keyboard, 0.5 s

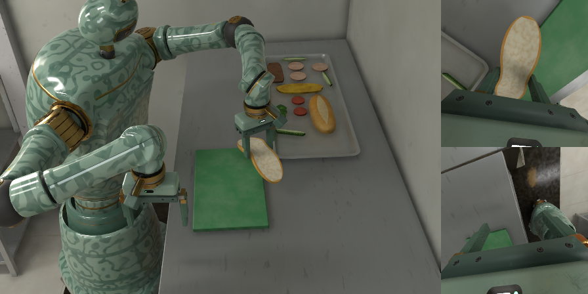R -186 816 807, 0 100 0, -100 0 6, 110. L 52 865 1104, 1 100 0, -90 1 -44, 58. Base. Camera 1774, -4 61 79, 100 6 0

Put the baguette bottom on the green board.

L> a67 f15 s44 e22 x1
